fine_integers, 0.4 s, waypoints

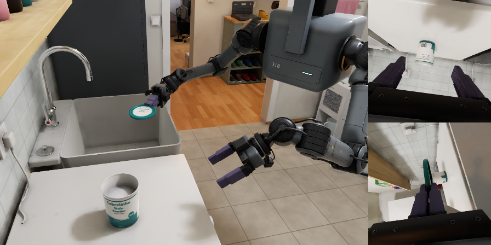R 502 -397 991, 92 39 -8, -8 -3 -100, 8. L 633 98 1008, 68 -48 -56, 58 82 0, 94. Base. Camera 1158 498 1525, -61 -63 -49, -73 69 2
50192,-39702,99134,-14406,9573,-8721,849,63262,9809,100799,6628,20839,-3532,9400,0,0,0

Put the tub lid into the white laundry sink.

50311,-39672,99171,-14407,9569,-8724,0,63455,9782,100803,6586,20826,-3494,9400,-4301,-9399,1557
